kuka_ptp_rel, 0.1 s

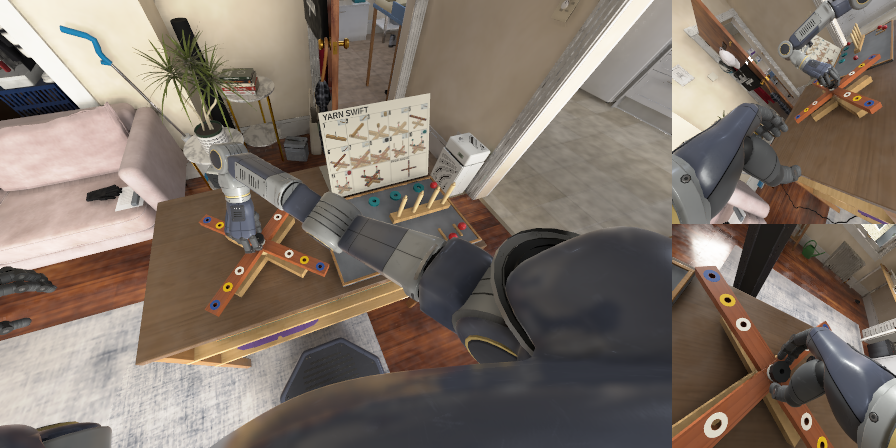R joints -26 69 -21 20 44 -108 -127, 487 88 104, 10 -3 -99, -95 28 -11, 37, tips 15 21 124, 24 73 125, 6 72 125, -10 40 66, -21 39 60. L joints 98 64 -63 73 117 -94 -75, 382 473 244, 26 -31 -91, -58 70 -41, 56, tips 15 -11 125, 21 -82 126, 4 -82 125, -13 -83 122, -27 -84 109. Torso joints 672. Base. Head -19 56. Camera 101 -19 669, 53 -18 -83, -32 -95 0

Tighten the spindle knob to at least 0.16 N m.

R: PTP_REL {A1 -0.06, A2 0.23, A3 0.02, A4 -0.29, A5 -0.01, A6 0.02, A7 -0.05}
R: GRIP(28.8)
R: SET_thumb({thumb_x 0.0, thumb_y 1.0, thumb_z 0.0})
R: SET_index({index_x 0.0, index_y -1.0, index_z 0.0})
R: SET_middle({middle_x 0.0, middle_y -1.4, middle_z 0.0})
L: PTP_REL {A1 -0.02, A2 0.00, A3 0.00, A4 -0.08, A5 0.00, A6 -0.02, A7 -0.05}
